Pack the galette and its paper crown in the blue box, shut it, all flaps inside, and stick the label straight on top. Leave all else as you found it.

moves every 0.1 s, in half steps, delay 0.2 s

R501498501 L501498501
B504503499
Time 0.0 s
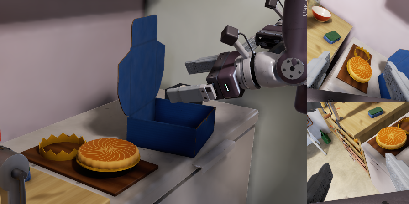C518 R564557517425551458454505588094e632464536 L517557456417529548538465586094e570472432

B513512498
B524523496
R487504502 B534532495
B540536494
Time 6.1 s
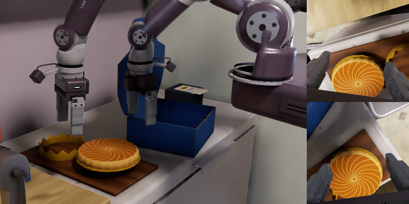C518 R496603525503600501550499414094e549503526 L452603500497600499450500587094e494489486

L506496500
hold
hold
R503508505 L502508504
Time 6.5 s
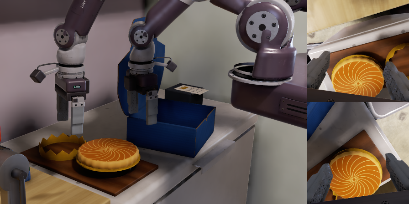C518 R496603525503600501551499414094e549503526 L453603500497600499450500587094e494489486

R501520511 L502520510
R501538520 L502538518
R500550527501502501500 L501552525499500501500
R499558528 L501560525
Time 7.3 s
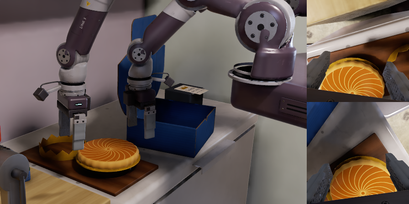C518 R495619532503600502550500413094e546517530 L452619506497600497450501587094e489504492

R496536496 L509534505
R496522496 L509520505
R496510496 L512510505
R497500497 L510500504
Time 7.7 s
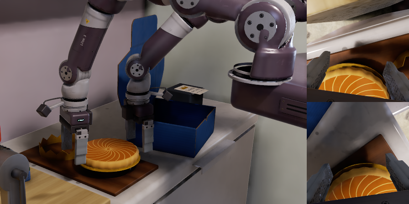C518 R494627532503600502550500413094e545525530 L453627507497600498450501586094e488510493

R497498497500500500497 L509498502500500500497
R500498497 L506496502
R500498497500500500497 L506498502500500500497
R497496497 L506496502
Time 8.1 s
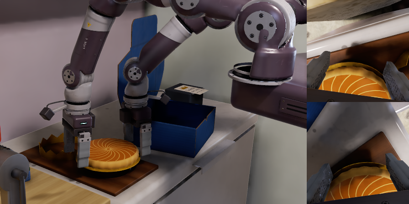C518 R492629531503600502550500413091e545528530 L455629508497600498450501587091e489511494

R499498499501500501497 L509498502501500501497
R501498499
R503498500500500500497 L506498500500500500497
hold
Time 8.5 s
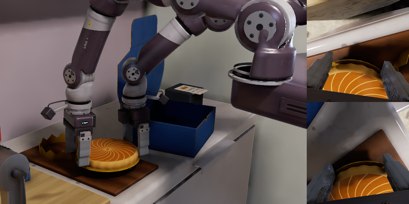C518 R492629531503600502550501413085e545529529 L456629509497600498450500587085e489510494

R503498500499500501497 L503498500500500500497
hold
R503496500500500500497 L504498498500500500497
hold
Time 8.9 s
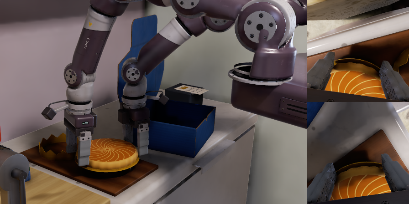C518 R492629531503600502550500413080e545529529 L456629509497600498450500586079e489510494

R501496499500500503497 L504498501500500500497
R501498499 L504498501
R501498499500500500497 L504498501500500500497
R500498500500500500500
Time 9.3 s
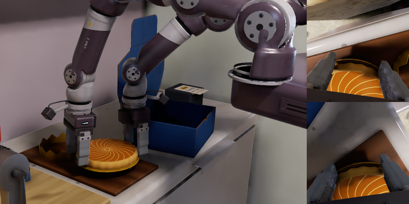C518 R492629531503600502550500413076e545529529 L456629508496600498450500586074e489510494

R499498499499500501497 L506498500500500497497
hold
R501498499500500503497 L507498501500500500497
hold
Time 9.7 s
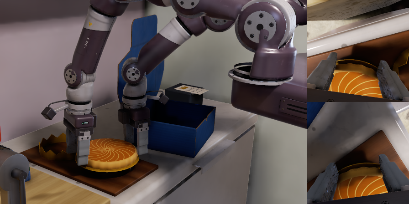C518 R492629531504600502550500413072e545529529 L455629508497600498450500586070e489510494

R501498499499500501497 L507498501500500500497
hold
R499496499499500501497 L507500501501500499497
hold
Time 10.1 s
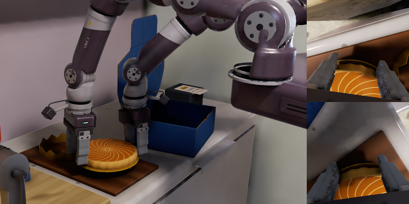C518 R492629531503600502550500413069e545529529 L455629508496600498449500586067e489510495

hold
R499496499500500503497 L506500502500500497497
hold
R499496499499500501497 L507500501500500500497
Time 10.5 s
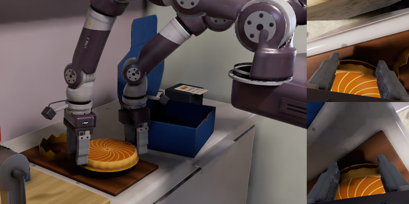C518 R492629531504600502550500413066e545529529 L455629508496600498449500586064e489510494

hold
L507500501501500499497
hold
R497496497500500503497
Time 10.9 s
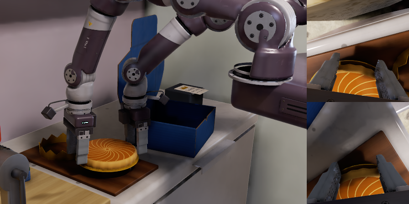C518 R492629531504600502550500413064e545529529 L455629508496600498449500586061e489510494

hold
hold
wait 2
L507500501500502500497
hold
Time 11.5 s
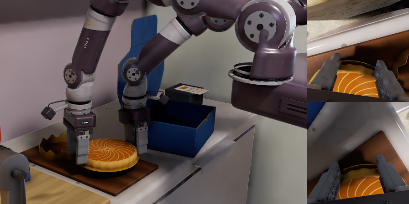C518 R492629531504600503550500413063e545529529 L455629508496600498449500586061e489510494

hold
L507500501500500497500
hold
hold
